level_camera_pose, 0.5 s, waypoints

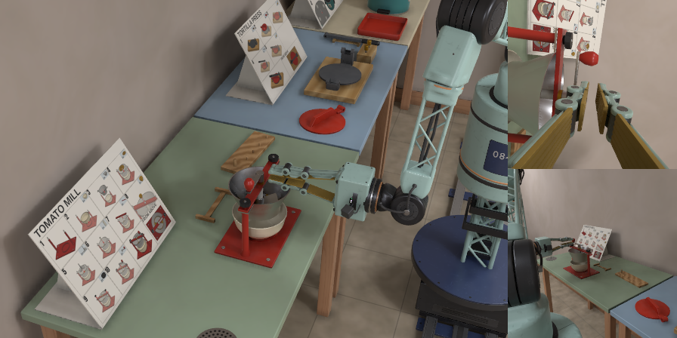R 66 1030 1392, -94 -1 34, 1 -100 0, 14. Base. Camera 1270, 0 59 81, 100 0 0
R517757598406499534501400500014 B500500500

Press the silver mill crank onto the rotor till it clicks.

R518736597406500534500400500070
